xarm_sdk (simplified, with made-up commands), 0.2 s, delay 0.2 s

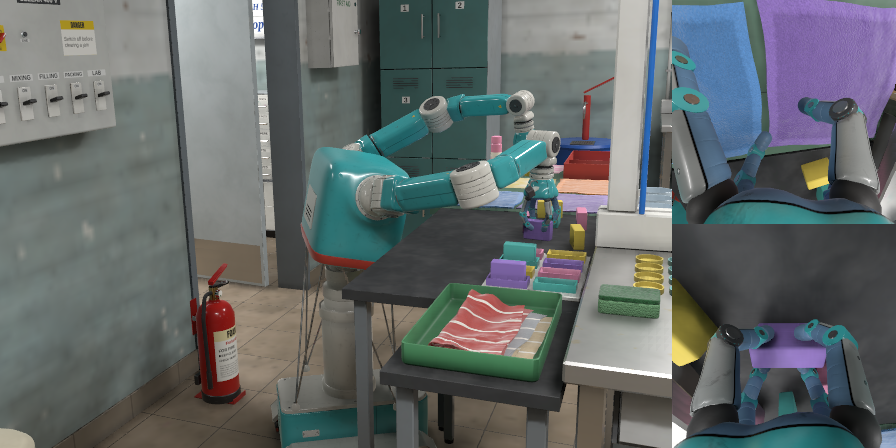R 460 -387 38, 0 1 -100, -6 100 1, 33, tips 0 -23 122, 23 0 122, 0 24 122, -24 0 122. L 612 42 111, 20 4 -98, 96 20 21, 43, tips 0 28 123, 97 0 108, 0 -29 123, -96 0 108. Base. Camera -312 -2133 509, 13 96 -24, 99 -14 -3
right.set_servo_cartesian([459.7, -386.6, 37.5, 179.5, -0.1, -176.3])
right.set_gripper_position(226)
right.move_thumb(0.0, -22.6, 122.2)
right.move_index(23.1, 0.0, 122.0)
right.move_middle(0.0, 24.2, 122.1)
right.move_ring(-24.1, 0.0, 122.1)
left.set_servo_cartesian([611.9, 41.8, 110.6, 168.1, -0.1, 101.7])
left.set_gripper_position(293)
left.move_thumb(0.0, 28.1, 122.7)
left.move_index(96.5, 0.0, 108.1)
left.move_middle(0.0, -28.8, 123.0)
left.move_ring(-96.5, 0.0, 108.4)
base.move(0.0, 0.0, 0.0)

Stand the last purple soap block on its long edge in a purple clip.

right.set_servo_cartesian([460.0, -387.3, 69.5, 179.5, -0.1, -176.3])
right.set_gripper_position(126)
right.move_thumb(0.0, -0.2, 109.7)
right.move_index(-7.6, 0.0, 103.2)
right.move_middle(0.0, -5.7, 104.1)
right.move_ring(7.7, 0.0, 104.1)
left.set_servo_cartesian([611.7, 41.9, 110.6, 168.1, -0.1, 101.7])
left.set_gripper_position(294)
left.move_thumb(0.0, 28.2, 122.7)
left.move_index(96.7, 0.0, 108.0)
left.move_middle(0.0, -28.3, 122.9)
left.move_ring(-96.2, 0.0, 108.6)
